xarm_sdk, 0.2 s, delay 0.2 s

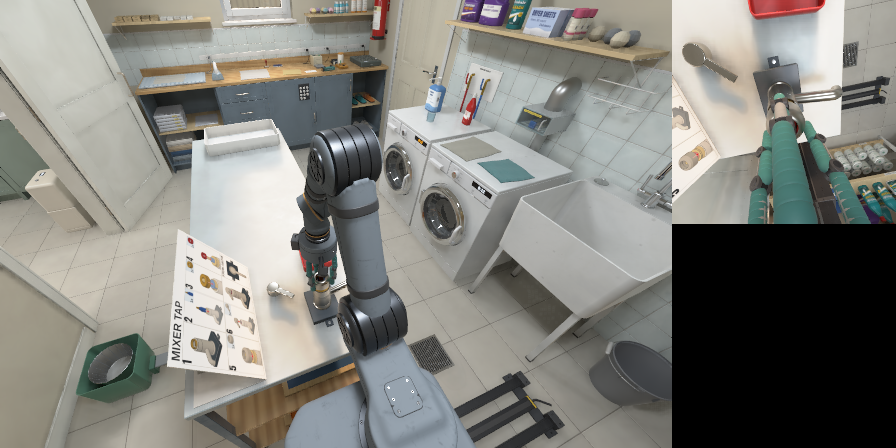R 481 16 1012, 1 0 -100, 53 -85 0, 54. Base. Camera 17 140 1696, 68 -26 -69, -35 -94 0
arm.set_servo_cartesian([480.6, 15.8, 1012.3, 179.7, -0.3, 31.9])
arm.set_gripper_position(360)
base.move(0.0, 0.0, 0.0)

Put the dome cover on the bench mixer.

arm.set_servo_cartesian([480.5, 16.3, 1009.4, 179.7, -0.4, 30.0])
arm.set_gripper_position(304)
base.move(0.0, 0.1, 0.0)
